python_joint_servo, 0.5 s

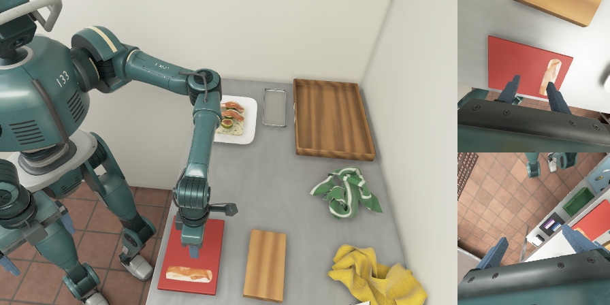R joints 105 53 -88 121 -75 97 -111, 369 -194 243, 0 0 -100, 0 100 0, 110. L joints 90 19 -100 75 -87 80 91, 531 74 92, -1 0 -100, 58 -82 0, 55. Torso joints 438. Base. Camera 867 -230 902, -43 54 -73, 76 64 3
right.servo_j([1.834, 0.924, -1.531, 2.112, -1.305, 1.701, -1.932])
right.gripper.move(0.110)
left.servo_j([1.568, 0.325, -1.743, 1.306, -1.520, 1.404, 1.591])
left.gripper.move(0.055)
torso.move(0.438)
base.move(0.000, 0.000, 0.000)

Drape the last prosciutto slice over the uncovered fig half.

left.servo_j([1.547, 0.150, -1.725, 1.052, -1.510, 1.412, 1.510])
